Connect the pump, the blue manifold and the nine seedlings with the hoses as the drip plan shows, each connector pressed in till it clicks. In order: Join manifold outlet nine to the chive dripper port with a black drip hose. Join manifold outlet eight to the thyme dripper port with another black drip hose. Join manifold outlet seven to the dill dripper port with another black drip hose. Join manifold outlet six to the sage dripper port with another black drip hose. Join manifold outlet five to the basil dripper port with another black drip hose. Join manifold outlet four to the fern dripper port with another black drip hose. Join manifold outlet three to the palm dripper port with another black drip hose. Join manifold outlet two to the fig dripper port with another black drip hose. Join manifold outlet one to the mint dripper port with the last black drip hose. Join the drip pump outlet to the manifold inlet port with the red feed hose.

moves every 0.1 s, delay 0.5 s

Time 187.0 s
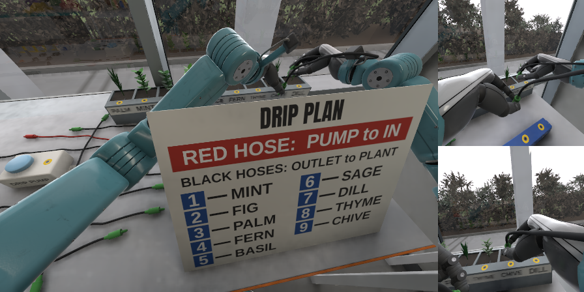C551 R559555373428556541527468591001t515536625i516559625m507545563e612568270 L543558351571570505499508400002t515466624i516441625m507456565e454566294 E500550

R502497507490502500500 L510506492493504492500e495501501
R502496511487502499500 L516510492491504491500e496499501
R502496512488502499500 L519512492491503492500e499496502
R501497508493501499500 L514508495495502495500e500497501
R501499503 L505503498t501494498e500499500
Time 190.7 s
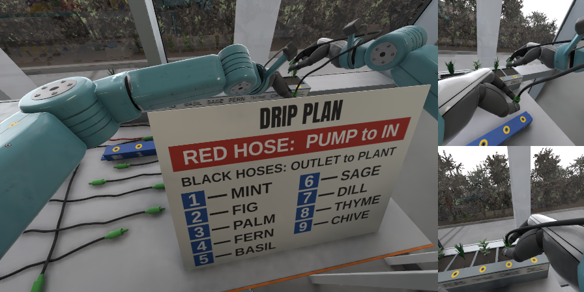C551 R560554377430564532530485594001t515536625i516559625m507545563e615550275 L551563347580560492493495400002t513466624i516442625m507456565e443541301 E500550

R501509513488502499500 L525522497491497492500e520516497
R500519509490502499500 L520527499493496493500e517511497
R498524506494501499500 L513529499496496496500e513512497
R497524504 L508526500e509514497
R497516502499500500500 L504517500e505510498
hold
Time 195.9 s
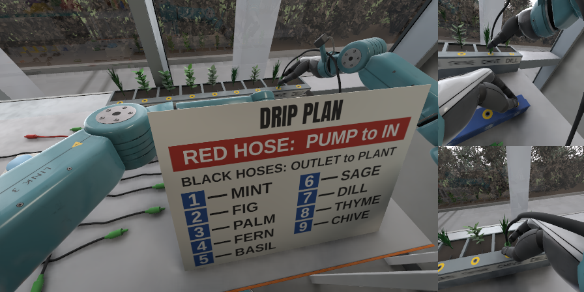C551 R557570384433572521533503594000t517537624i517559625m507545563e606551283 L565587345578562492500488401000t514457624i517449625m506456571e460551297 E500550

hold
Rt497499502i500500502 Lm500500501
Rt498503501i500497500 Lm500500502
Rt499505500i500499499
Ri500500499
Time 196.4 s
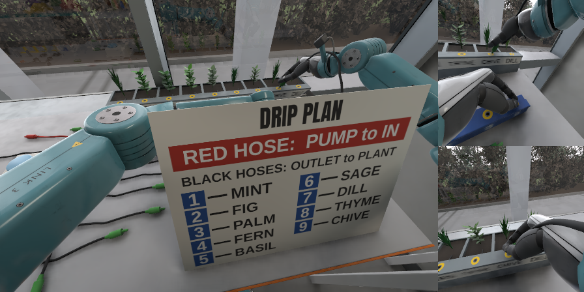C551 R557570384433572521533503594000t518544622i517553623m507545563e606551283 L565587345578562492500488401000t514459623i518447626m506456566e460551297 E500550

Rt501507497i502490497 Lm500500501
Rt502514494i503482494m500500497
hold
Rt501511496i502486495m500500497
Rm500500497
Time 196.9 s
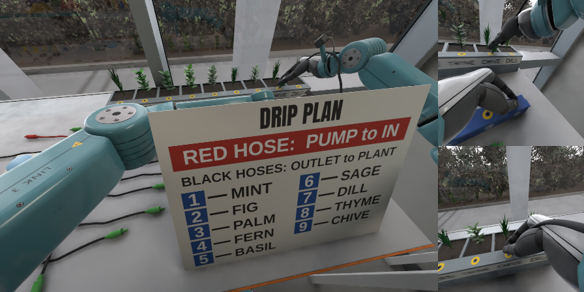C551 R557570384433572521533503594000t515542625i516555626m507544574e606551283 L565587345578562492500488401000t514459623i518447625m507456567e460551297 E500550

Rm500500497 Lt501497500
Rm500500497
Rm500500497 Li500502499
Rm500500497
R500494500m500500497 L495496500t501500500i500501500
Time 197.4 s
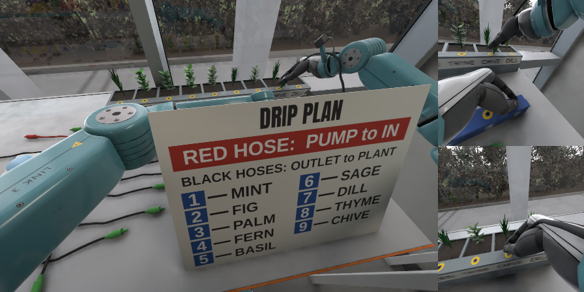C551 R557570384433572521533503594000t515543624i516553626m507544571e606551283 L565587345578562492500488401000t514459623i518447625m507456568e460551297 E500550

R501482500500501500500m500500497 L488488501500501500500t500508500i499493501m500500503
R502472500500502500500t502513495i503486495 L482483502t500516501i498485501m500500505
R504469500500503500500t502516493i503483493m500501498 L481482501500502500500t500518500i498483500m500500506
R507471499500504500500t502518492i503480491 L483485500500503500500
R510472499500505500500t503521491i502478490 L485488499500504499500t500506500
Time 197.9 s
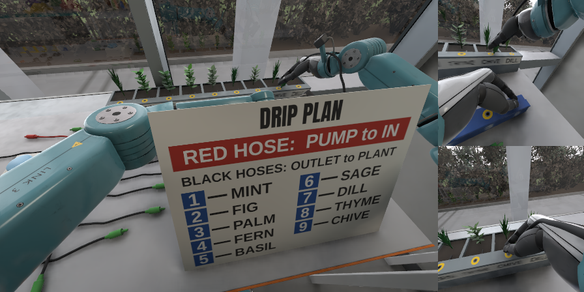C551 R557570384433572521533503594000t515543624i516553626m507544566e606551283 L565587345578562492500488401000t514459624i518447625m507456568e460551297 E500550

R513472499500506500500t503523489i502476488 L489492498500504499500i499498500
R516474499500507500500t504525488i503474487 L492497497500505499500
R520477499500508500500 L496502496501506499500
R522480498500510500500i505474487 L498506495501507499500t501499500e494500500
R523485498500511500500 L500508494500507499500
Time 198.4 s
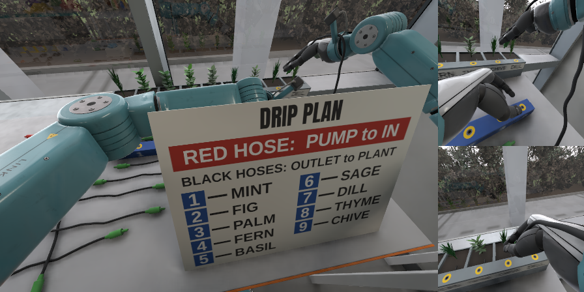C551 R559558384434572524537503593000t515544624i520552626m507545563e606545284 L557580346578562490497488401017t515476624i516431626m507456574e450547300 E500550

R522488497501511500500 L500507495500507499500
R516493498500508500500 L499507496501506499500
R507497499500504500500
hold
hold
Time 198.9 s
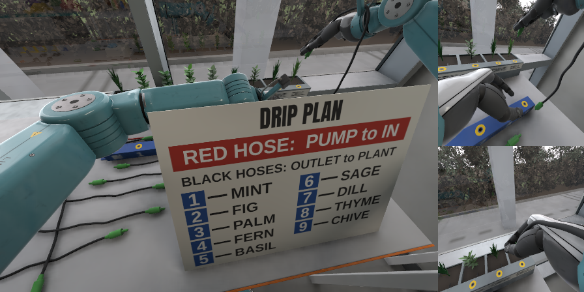C551 R568545383438571533549503587000t512544624i517551626m507545563e608540283 L553579344578561483487489401020t515477624i515429626m507456574e445547300 E500550

hold
R500498500 L500498500e501504499
R500490499e495499501 L501491499e502513494
R500480498e490497502 L501482498e506515488
R500474498501500500500e486493503 L500475499e509510484
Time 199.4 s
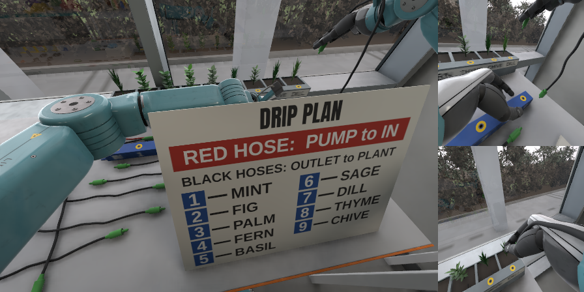C551 R575541383442571541559502580000t512544624i517551626m507545563e611538281 L553581342577560478479490403019t515477624i515429626m507456574e443548300 E500550

R499471499e483489503 L500472499501500500500e512503483
R500476500e484486502 L500476500e512497484
R500479501e485484501 L500478501e512494485
R500482501e486485501 L500481501e512493485
R499483501499500500500e484486501 L500483500e514493484
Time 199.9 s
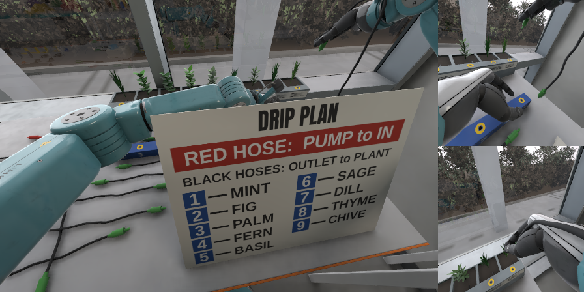C551 R575540384442571540559502580000t512544624i517551626m507545563e608540283 L553580343577560478479490403019t515477624i515429626m507456575e444555299 E500550

R500488501e484488500 L500488501499499500500e515493483
R500496502e487496501 Le514500486
R500502502e493502501
L500502501
L500499501500500500500
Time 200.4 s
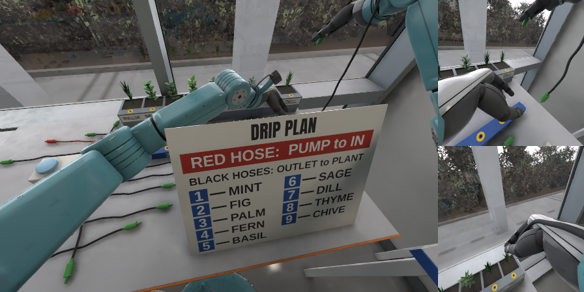C551 R575539390442571541559502581000t512544624i517551626m507545563e600545290 L553579349577560478479491403019t515477624i515429626m507456575e451565297 E500550

hold
hold
hold
B499503501
B498510502
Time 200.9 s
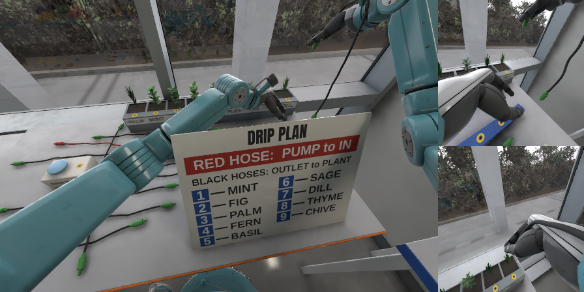C551 R575543394442571540559503581000t512544624i517551626m507545563e595549293 L553582352577560478480490403019t515477624i515429626m507456575e456571295 E500550

B496519504
B494527506
B493534508
B492541510
B490548512
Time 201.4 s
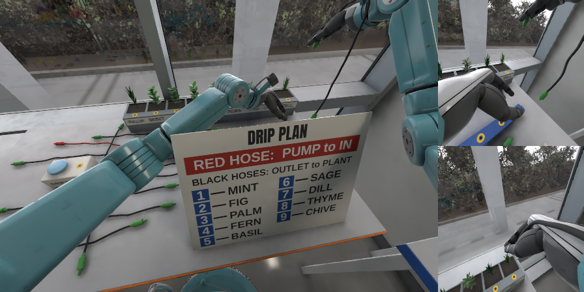C551 R575542394442571540559503581000t512544624i517551626m507545563e595548293 L553582352577560478480490403019t515477624i515429626m507456575e455570295 E500550

B488553513
B487557514
B487561514
B486564515
B485566516
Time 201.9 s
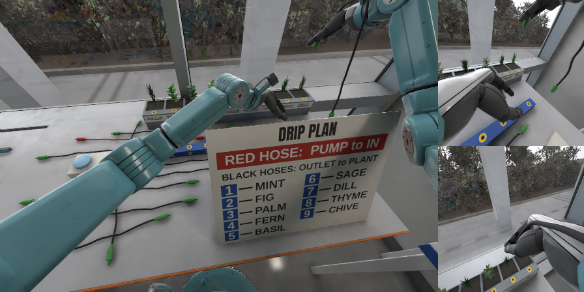C551 R575542394442571540559503581000t512544624i517551626m507545563e595548293 L553582352577560478480490403019t515477624i515429626m507456575e455570295 E500550

B485566516
B486566516
B486565515
B486562515
B487559514
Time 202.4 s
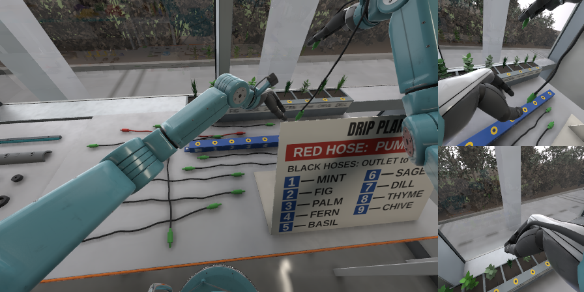C551 R575542393442571540559503581000t512544624i517551626m507545563e595548293 L553582352577560478480490403019t515477624i515429626m507456575e456570295 E500550

B488554513
B489549512
B491544511
B493537509
B494529507
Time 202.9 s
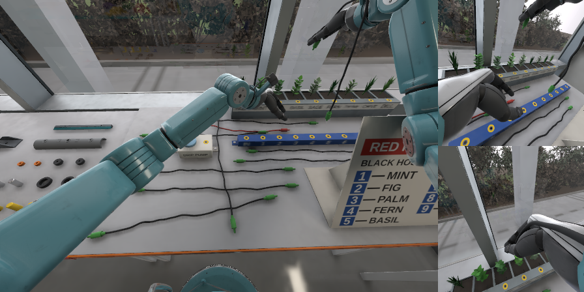C551 R575542393442571540559502581000t512544624i517551626m507545563e595548293 L553582352577560478480490403019t515477624i515429626m507456575e456570295 E500550

B495522505
B497514503
hold
hold
hold
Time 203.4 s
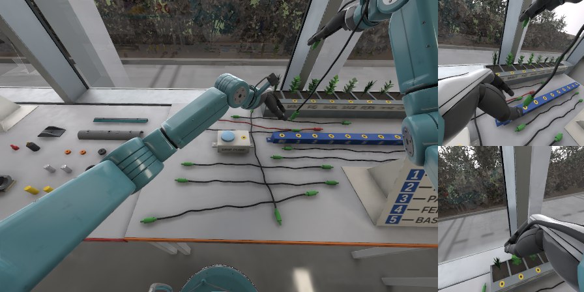C551 R575542394442571540559502580000t512544624i517551626m507545563e596548293 L553582352577560478480490403019t515477624i515429626m507456575e456570295 E500550

hold
hold
hold
hold
hold
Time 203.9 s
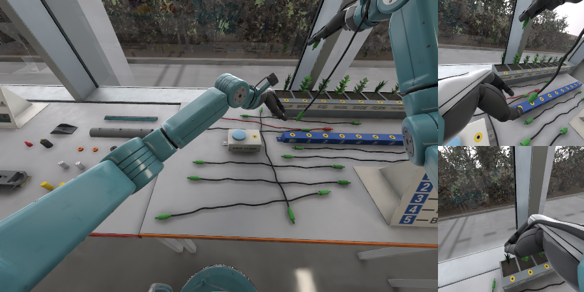C551 R575542393442571540559502580000t512544624i517551626m507545563e595548293 L553582352577560478480490403019t515477624i515429626m507456575e456570295 E500550

R506500498500504500500 L499503498501503500500
R512500496500509500500 L498505495501506499500e493500501
R514503495500511500500 L496507494501507499500e490499503
R511506495500511500500 L496506495502507499500e491499502
R509511495500511500500 L495506495502507500500e492500502
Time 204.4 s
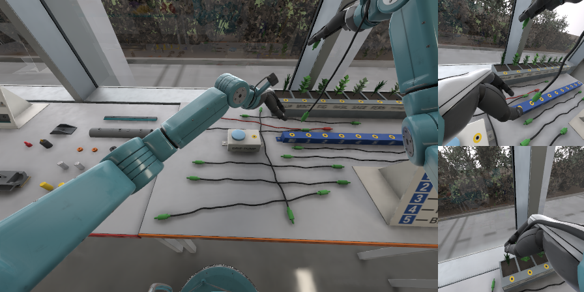C551 R575542393442571540559502581000t512544624i517551626m507545563e595548293 L553582352577560478480490403019t515477624i515429626m507456575e456570295 E500550

R507514494500511500500 L495506495502508500500e492499502
R505518494500511500500 L493505495501508500500e492499502
R504520493500511500500 L492505495501508500500e492499501
R503521492500510500500 L492505495502507501500e493500501
R503522491500510500500 L492506495502507501500e494502500
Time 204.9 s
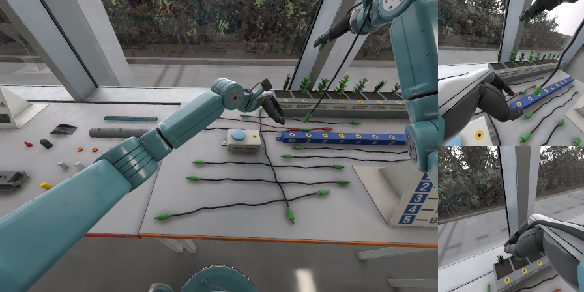C551 R580544392448571548570502571000t512544624i517551626m507545563e598551291 L552584350575560472471492405019t515477624i515429626m507456575e452570296 E500550

R505522489499511501500 L492506494502508501500e495503499
R506521487499511500500 L491507494502508501500e495503499
R509519484499511500500 L491508494503507501500
R511517481499510500500 L491509494503507501500
R513513479499509500500 L492509494503507502500
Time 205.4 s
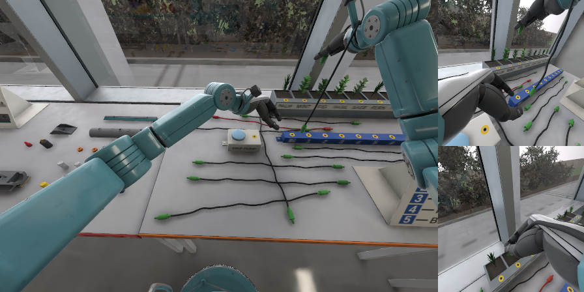C551 R584553389459570558583502556000t512544624i517551626m507545563e600559288 L548587347570561464458495409019t515477624i515429626m507456575e448570296 E500550

R514511477499509500500 L492510494502506502500
R516508476499508500500 L492510494502505503500
R516506476499506500500 L493509495502505503500
R516507477499506499500 L494508495502505502500
R515511479499506499500e514504482 L495509495502504502500
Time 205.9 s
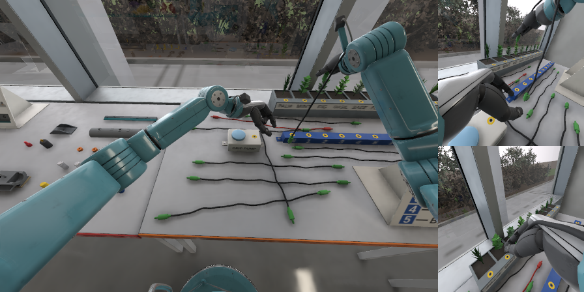C551 R588563381471571565592503538000t512544624i517551626m507545563e603567282 L543591344564564458446499416019t515477624i515429626m507456575e445572296 E500550

R511517484499505500500e511505483 L496506497502504502500
R507521489500503500500 L498504498501503501500
R504514495500502500500
R501505499
hold
